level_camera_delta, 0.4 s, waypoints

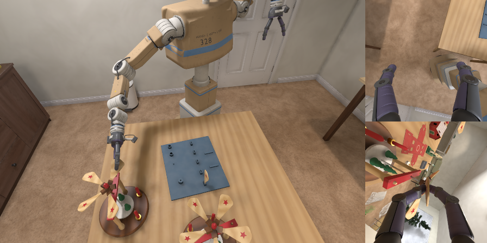R -289 665 402, 12 30 -95, 40 -89 -23, 0, tips 0 -6 145, 0 7 146. L 524 461 1143, 11 94 -33, -91 -3 -40, 126, tips 0 75 146, 0 -74 147. Base. Camera 920, -2 71 70, 100 3 0

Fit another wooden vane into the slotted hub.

R478500501490487504500t500515492i500476487 L500500500 B500500500
